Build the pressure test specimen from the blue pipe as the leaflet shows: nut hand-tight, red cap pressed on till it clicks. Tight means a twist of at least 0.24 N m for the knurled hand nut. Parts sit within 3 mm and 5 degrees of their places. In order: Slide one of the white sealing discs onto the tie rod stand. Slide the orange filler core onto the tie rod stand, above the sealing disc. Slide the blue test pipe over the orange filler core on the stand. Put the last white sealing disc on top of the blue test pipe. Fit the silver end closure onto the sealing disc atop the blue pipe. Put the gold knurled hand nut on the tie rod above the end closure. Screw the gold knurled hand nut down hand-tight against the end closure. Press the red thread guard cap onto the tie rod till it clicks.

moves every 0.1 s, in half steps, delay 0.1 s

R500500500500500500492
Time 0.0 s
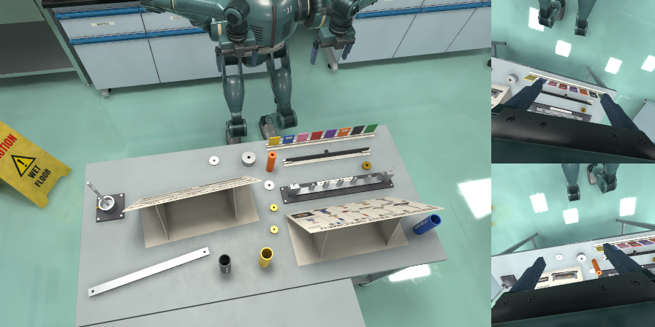C561 R501710461501600500598499522110e435667495 L583710473500600501597500523110e635669525

R498508494498512498500 L508504500498488500500
R493522484494530494482 L522510499494468500500
R487538473490552493500e474524499 L538518498490444501500
R482550461485570489482e466534496 L552524497488424503500
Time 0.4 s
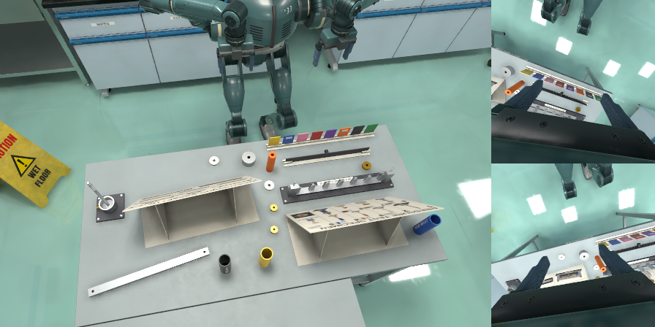C561 R500713459503600497600497508090e433668496 L586712473500600498593500537110e637669527

R480560453483584485500e464540498 L560528497486412503500
R478560453483588483480e464546496 L564530497484408503500
R478562453485590481500 L566530497484406505500
R478560451485588479500e470542496 L564528497482406507500e528510545
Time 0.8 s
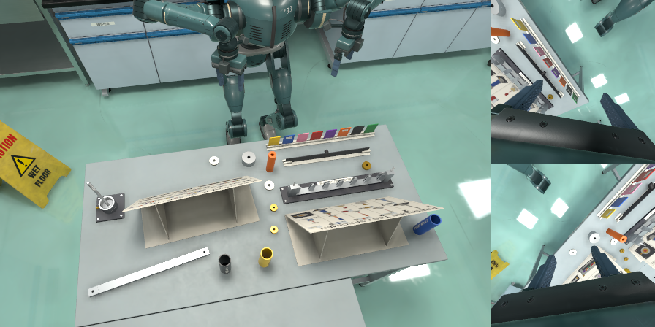C561 R496725450507598483586485451062e426676495 L599718472503599488552509585110e643671536

R476562451485588475500e472544495 L564528497482408509500e532522538
R476562451485588471500 L566528497481408511500e536534534
R478560453486586469500e474548497 L566530497481408513500e540546530
R478558453486586465500e476552497 L566530497479408517500e536548530
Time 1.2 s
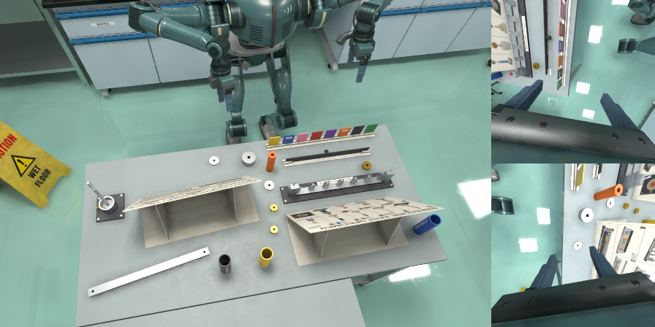C561 R490738439509594467535466413061e420685494 L613724471508597478487523597110e650676544

R476560451488584461500e476554499 L564528497479410519500e534548532
R476560451488582457500e478556501 L564528499477410521500e532554532
R478560451488580455500 L566530499475410523500
R478560453488578451500 L566530497475410525500
